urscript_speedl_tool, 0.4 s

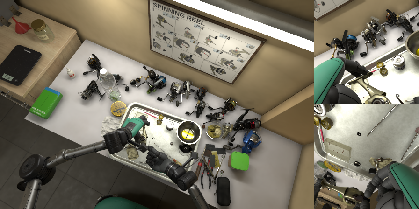R -41 890 150, -76 -16 63, -17 98 5, 1, tips 18 34 107, 19 55 109, 7 45 63, -10 43 56, -22 42 51. L -64 889 210, 18 98 -8, -35 -1 -94, 82, tips 15 0 126, 23 -96 126, 6 -98 125, -10 -43 56, -22 -41 51. Base. Camera 1039, 0 93 36, 100 0 0

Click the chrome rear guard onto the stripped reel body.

speedl(in_tool([0.006, 0.007, 0.022, -0.28, 0.04, -0.01]), a=5) # right
rq_move(254) # right
set_thumb([0.000, 0.000, 0.000]) # right
set_index([0.000, 0.000, 0.000]) # right
set_middle([0.000, 0.000, 0.000]) # right
set_ring([0.000, 0.000, 0.000]) # right
set_little([0.000, 0.000, 0.000]) # right
speedl(in_tool([0.000, 0.000, 0.000, 0.00, 0.00, 0.00]), a=5) # left
rq_move(76) # left
set_thumb([0.000, 0.000, 0.000]) # left
set_index([0.000, 0.000, 0.000]) # left
set_middle([0.000, 0.000, 0.000]) # left
set_ring([0.000, 0.000, 0.000]) # left
set_little([0.000, 0.000, 0.000]) # left
set_base([0.000, 0.000, 0.000])
